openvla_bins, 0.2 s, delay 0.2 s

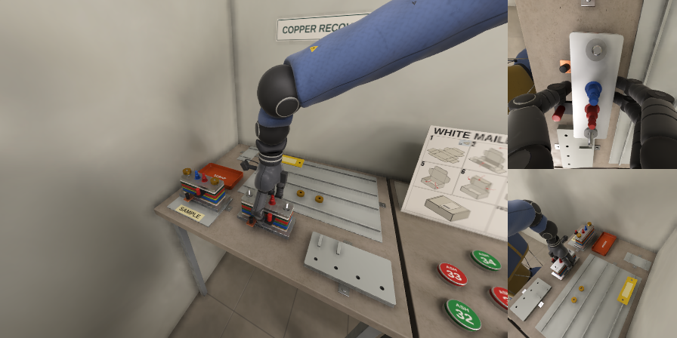R 42 124 557, 0 83 56, 47 -50 73, 68, tips 0 -46 177, 15 45 178, -15 45 178. Base. Head 7 34. Camera 471, 0 -83 -56

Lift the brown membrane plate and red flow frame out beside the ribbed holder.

128 129 129 128 128 128 116 128 128 128 128 128 128 128 128 128 128 128 128 128 128
